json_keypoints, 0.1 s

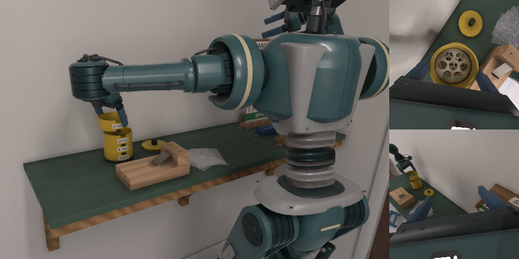R 420 -130 468, 65 64 -40, 76 -54 36, 110. L 448 435 149, 21 -30 -93, -82 -57 0, 100. Base. Camera -652 609 524, 86 -38 -35, -38 -92 5
{"right": {"points": [341.4, -206.8, 516.3, 370.6, -94.4, 444.5, 469.0, -165.0, 491.9]}, "left": {"points": [423.2, 471.7, 260.5, 399.3, 401.0, 149.2, 497.3, 469.4, 148.8]}, "base": [0.0, 0.0, 0.000]}

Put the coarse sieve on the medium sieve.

{"right": {"points": [341.2, -206.7, 516.4, 370.5, -94.4, 444.6, 468.8, -164.9, 492.0]}, "left": {"points": [427.0, 458.2, 250.2, 408.0, 390.1, 139.2, 496.6, 451.9, 138.7]}}
